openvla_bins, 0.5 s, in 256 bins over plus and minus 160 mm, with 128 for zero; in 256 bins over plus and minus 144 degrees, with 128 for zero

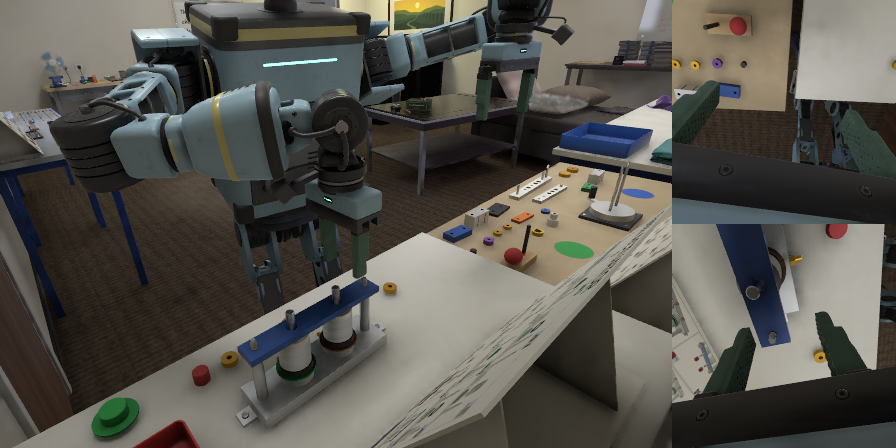R 12 54 577, 5 89 45, -65 -31 69, 56. L 331 -227 759, 4 89 45, -86 26 -44, 110. Base. Camera 462, -4 -89 -45

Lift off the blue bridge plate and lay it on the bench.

97 163 96 128 128 128 130 128 128 128 128 128 128 255 128 128 128
